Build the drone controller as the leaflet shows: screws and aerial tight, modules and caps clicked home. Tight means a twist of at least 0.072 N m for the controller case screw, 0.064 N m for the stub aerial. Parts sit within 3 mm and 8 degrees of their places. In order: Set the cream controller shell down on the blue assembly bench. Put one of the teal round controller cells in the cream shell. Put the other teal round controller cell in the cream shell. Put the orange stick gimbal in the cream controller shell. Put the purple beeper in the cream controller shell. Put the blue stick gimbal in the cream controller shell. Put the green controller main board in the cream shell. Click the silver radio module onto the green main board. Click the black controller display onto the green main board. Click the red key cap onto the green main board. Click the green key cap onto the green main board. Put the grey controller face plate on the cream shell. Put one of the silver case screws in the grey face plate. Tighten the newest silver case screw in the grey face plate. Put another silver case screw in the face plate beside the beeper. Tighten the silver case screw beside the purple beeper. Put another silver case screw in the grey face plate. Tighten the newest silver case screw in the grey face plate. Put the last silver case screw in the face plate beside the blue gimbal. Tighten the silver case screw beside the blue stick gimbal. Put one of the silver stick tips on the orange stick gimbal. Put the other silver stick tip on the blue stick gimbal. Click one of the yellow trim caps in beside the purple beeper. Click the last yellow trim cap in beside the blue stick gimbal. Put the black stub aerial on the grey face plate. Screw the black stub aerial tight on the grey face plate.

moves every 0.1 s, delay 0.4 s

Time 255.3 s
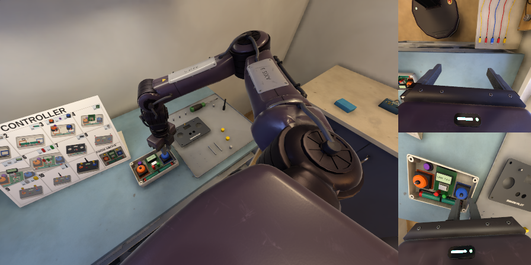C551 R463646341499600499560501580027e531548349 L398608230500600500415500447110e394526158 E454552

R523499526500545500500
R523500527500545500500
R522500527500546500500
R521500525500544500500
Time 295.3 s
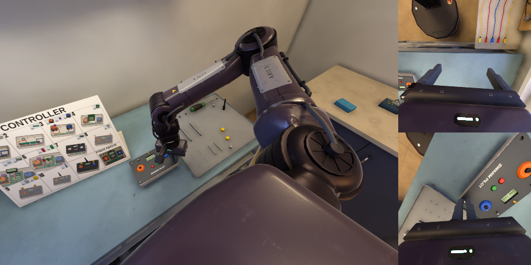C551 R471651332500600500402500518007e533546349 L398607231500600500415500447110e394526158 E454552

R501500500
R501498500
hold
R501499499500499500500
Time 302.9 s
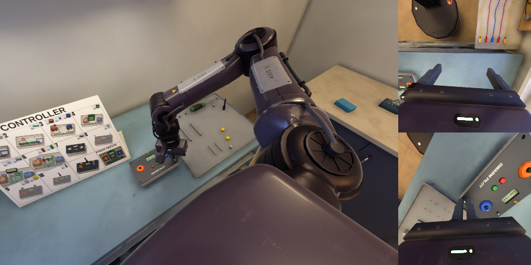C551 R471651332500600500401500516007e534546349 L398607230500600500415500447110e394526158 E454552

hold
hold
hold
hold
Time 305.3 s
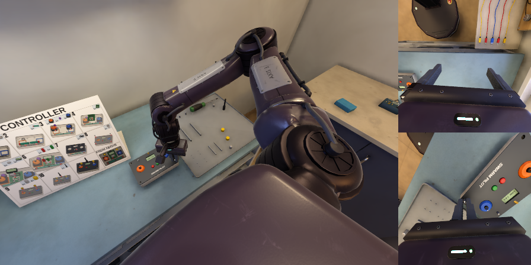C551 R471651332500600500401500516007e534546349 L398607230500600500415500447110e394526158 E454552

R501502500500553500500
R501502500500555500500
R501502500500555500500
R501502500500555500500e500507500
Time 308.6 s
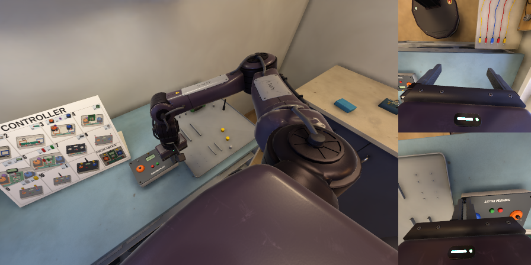C551 R471653332500600500419500441007e538560349 L398608231500600500415500447110e393526159 E454552

hold
R501499500500487500500
R501499500500466501500e498493501
R500499500500451501500
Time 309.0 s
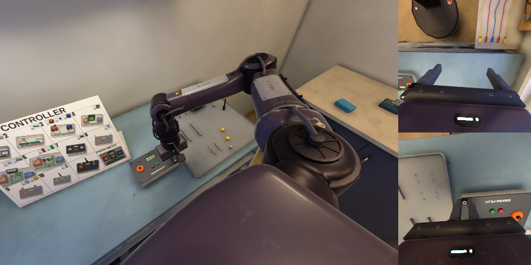C551 R471653332500600499419500441014e538560349 L398608231500600500415500447110e394526158 E454552

R501499499500447500500
R501499499500447500500
R501499500500446500500e497493501
R501499500500446500500
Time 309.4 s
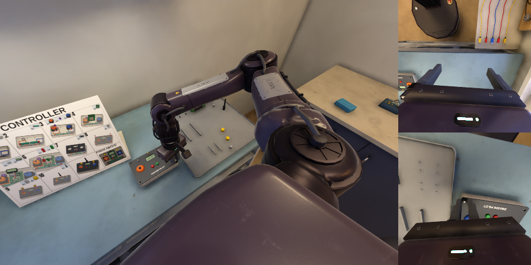C551 R471653332500600500444500417014e538559349 L398607231500600500415500447110e394526158 E454552

R501499499500446501500
R501499499500447501500
R501499499500447500500e496492501
R501499499500446500500
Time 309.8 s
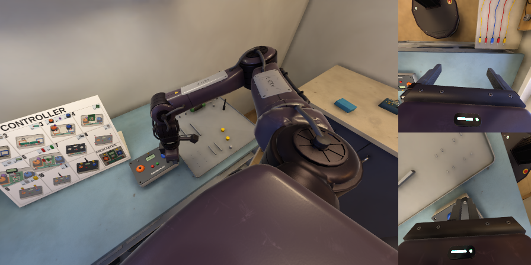C551 R471653332500600500523499403014e537556349 L398607231500600500415500447110e394526158 E454552

R500499499501446500500
R501500499500446500500e495492501
R501500500500447500500
R501499500500447501500
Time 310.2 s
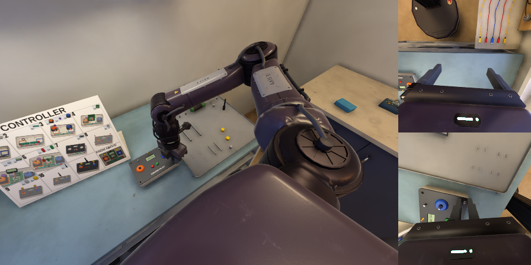C551 R471652332500600499587500451014e537554349 L398607230500600500415500447110e394526158 E454552

R501499499500446501500
R501499500500446500500e495493500
R501500500500447500500
R500500500500447500500e495492500
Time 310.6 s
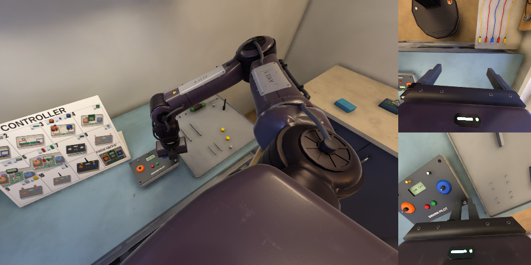C551 R471653332500600500595500531014e535551349 L398607231500600500415500447110e394526158 E454552

R501500499500447500500
R501499499500446500500
R501499499500446501500e500500500
R501500500500446501500
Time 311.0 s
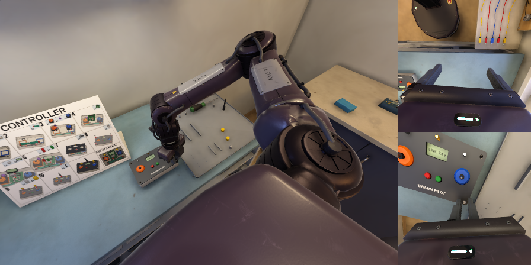C551 R471653332500600500542500591014e534548349 L398607230500600500415500447110e394526158 E454552

R501500500500447500500
R500499500500447500500e498502500
R501500499500446500500
R502500499500458500486
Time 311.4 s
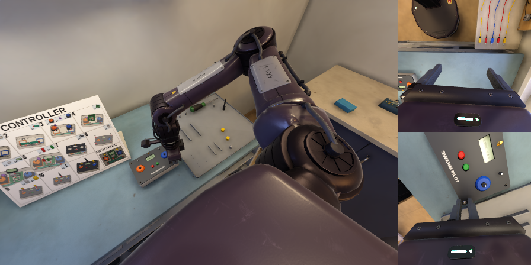C551 R472653332500600500461500592014e533546349 L398607231500600500415500447110e394526158 E454552

R501499500500481500500
hold
R500499500500500500500
hold
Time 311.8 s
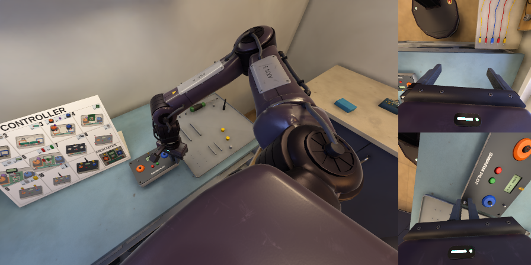C551 R471653332500600500407500537014e533546349 L398607230500600500415500447110e394526158 E454552

hold
R501499499500513500500
R501500499500537500500
R501500500500552500500
R501500500500557500500e500506500
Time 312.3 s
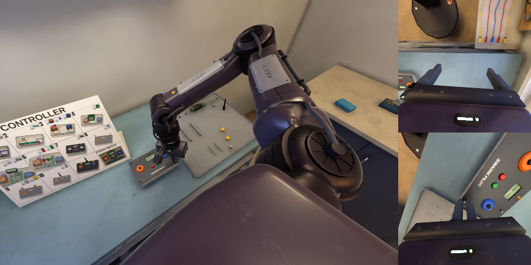C551 R471653332500600500404500528008e532545349 L398607231500600500415500447110e394526158 E454552

R500500500500557500500
R500500500500557500500
R500500500500557500500
R500500500500557500500
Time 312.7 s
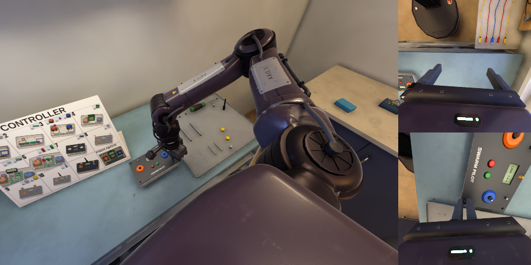C551 R471653332500600500428500569008e534547349 L398607231500600500415500447110e394526158 E454552

R500500500501558500500e500507500
R500500500501557500500
R500500500500557500500
R501500500500558500500e501505500
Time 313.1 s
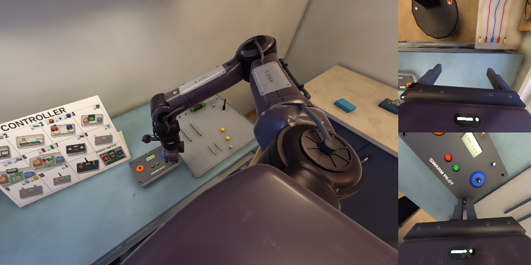C551 R471653332500600499507501600008e535551350 L398607231500600500415500447110e393526158 E454552

R501500500500557500500
R501500500501557500500
R501500500501557500500
R501500500500557500500
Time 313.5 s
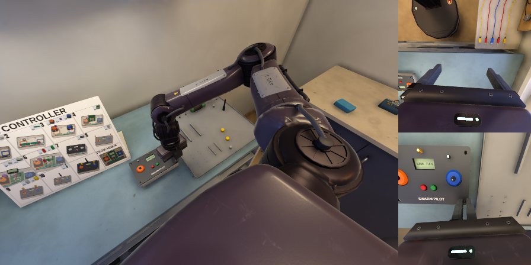C551 R471653332500600499581500558008e536555349 L398608231500600500415500447110e393526159 E454552

R501500500500558500500e501504500
R501500500500557500500
R501500500500557500500
R501500499500557500500
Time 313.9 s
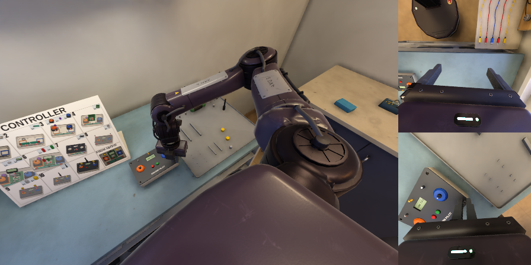C551 R471653332500600500597500474008e538557349 L398607231500600500415500447110e394526158 E454552

R501500499500558500500e497500500
R501500499500558500500e496494501
R501500499500557500500
R501500499500557500500
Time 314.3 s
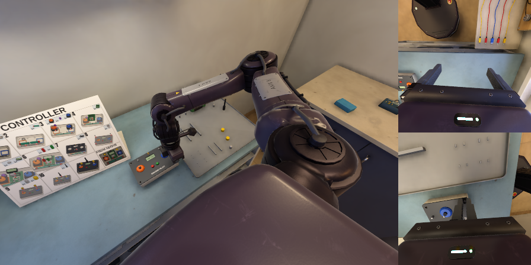C551 R471653332500600500542500409008e539560349 L398607231500600500415500447110e394526158 E454552

R501500499500544500500
R501500499500521500500
hold
hold
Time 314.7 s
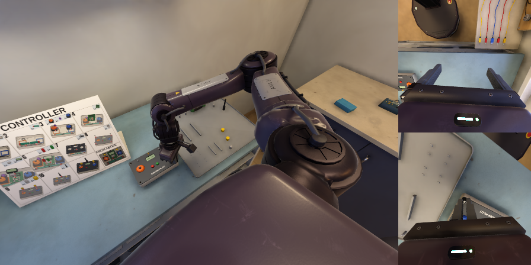C551 R471653332500600500456500410008e539559349 L398607231500600500415500447110e394526158 E454552

R501500499500499500510
R501500499500499500507
R501500499500500500500
hold
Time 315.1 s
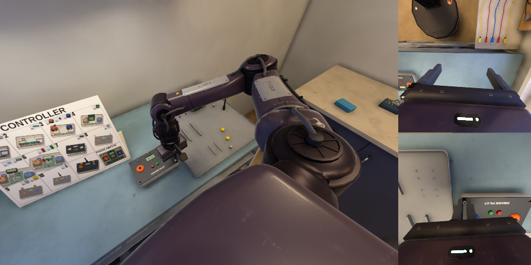C551 R471653332500600500424500435008e539561349 L398607230500600500415500447110e394526158 E454552

hold
hold
R501499500500496500500
R501499500500475500500e497494501
R501499500500454500500
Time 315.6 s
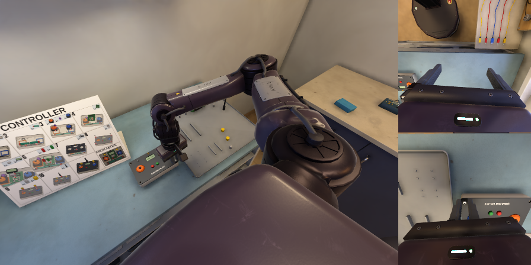C551 R471653332500600500424500435015e539561349 L398607230500600500415500447110e394526158 E454552

R500499499500445500500
R501499499500443500500
R501499500500442500500e496492501
R501499500500443500500
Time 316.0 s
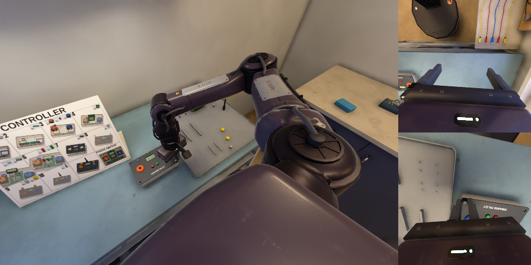C551 R471653332500600500444500417015e539560349 L398607231500600500415500447110e394526158 E454552

R501499499500443500500
R501499499500443500500
R501499499500443501500e495492500
R500499500500442501500
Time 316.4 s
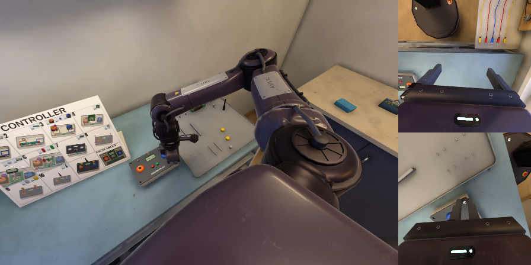C551 R471653332500600500528500404015e538558349 L398608230500600500415500447110e394526158 E454552

R501499500500442500500
R501500499500443500500
R501500499500443500500e494493500
R501499499500443500500
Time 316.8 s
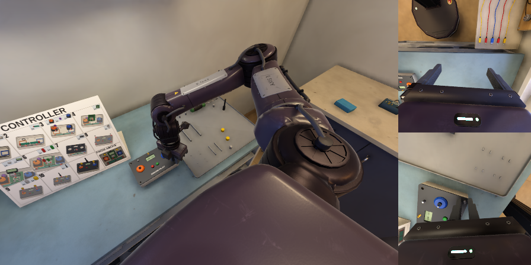C551 R471653332500600500592500460015e537555349 L398608230500600500415500447110e394526158 E454552

R500499500500443500500
R501500500500443500500e494491500
R501499500500443501500
R501499499500443501500
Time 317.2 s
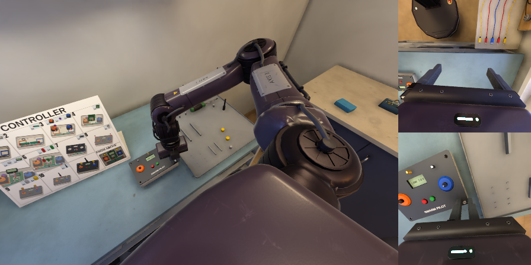C551 R471653332500600500589500546015e536552349 L398607230500600500415500447110e394526158 E454552

R501500499500443500500
R501500500500443500500e491491499
R501500500500442500500e497495500
R501499500500442500500
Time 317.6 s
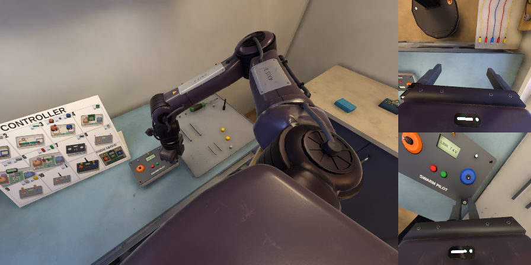C551 R471653332500600500521500598015e534548349 L398607231500600500415500447110e394526158 E454552

R502500499500443500500
R501500499500447500485
R500499500500467500500
hold
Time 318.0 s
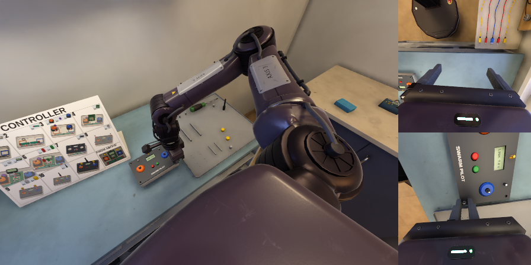C551 R471653332500600500438500578015e533545349 L398607231500600500415500447110e394526158 E454552

hold
R501500499500500500500
hold
R501500499500504500500
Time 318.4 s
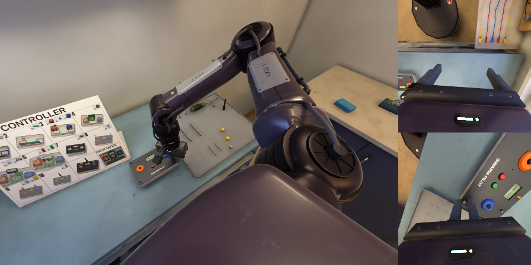C551 R471653332500600500404500528015e531543349 L398607230500600500415500447110e394526158 E454552

R501500499500525500500
R501500499500546500500
R501500499500555501500
R501500499500557501500
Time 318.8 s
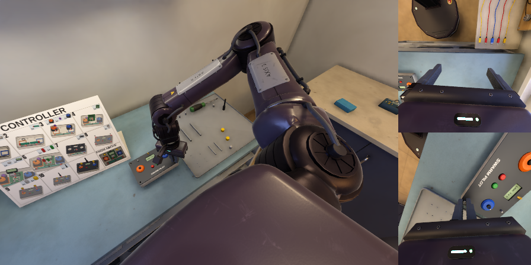C551 R471653332500600500404500528007e531543349 L398607231500600500415500447110e394526158 E454552

R501500499500557500500
R501500499500558500500e500508500
R501500499500558500500
R501500499500557500500
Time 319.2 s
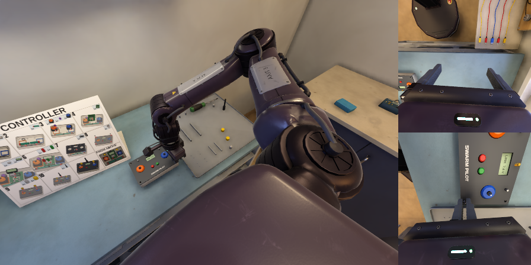C551 R471653332500600500444500583007e533547349 L398607230500600500415500447110e394526158 E454552

R501500499500557500500e500507500
R501500499500557500500
R501500499500557500500
R501500499500557500500
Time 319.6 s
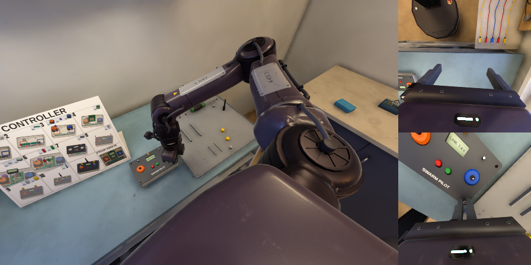C551 R471653332500600500529500596007e535551349 L398608230500600500415500447110e394526158 E454552

R501500499500557500500e500504500
R501500499500557500500
R501500499500557500500
R501500499500557500500
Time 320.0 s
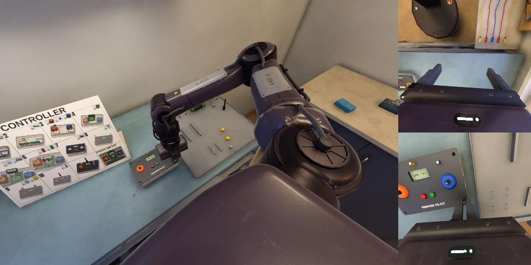C551 R471653332500600500592500539007e537554349 L398607230500600500415500447110e394526158 E454552

R501500499500558500500e501505500
R501500499500558500500
R501500499500557500500
R501500499500557500500
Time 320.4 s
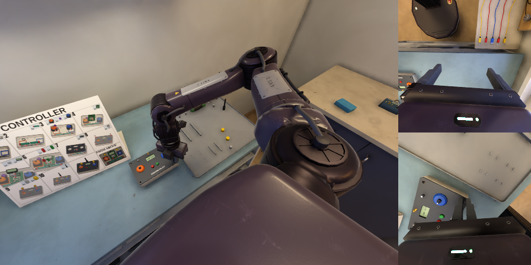C551 R471653332500600500589500454007e538557349 L398608230500600500415500447110e394526158 E454552

R501501499500557500500e499502500
R501501499500558500500e497495501
R501501499500557500500
R501501499500553500500
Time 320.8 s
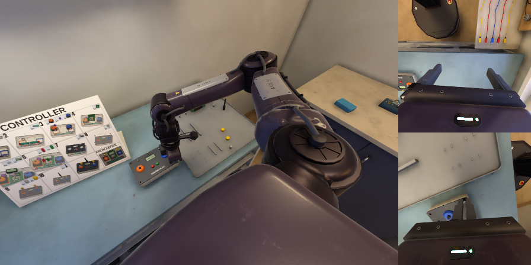C551 R471653332500600500521500402007e538559349 L398607230500600500415500447110e394526158 E454552

R501501499500533500500
hold
hold
R501501499500500500500
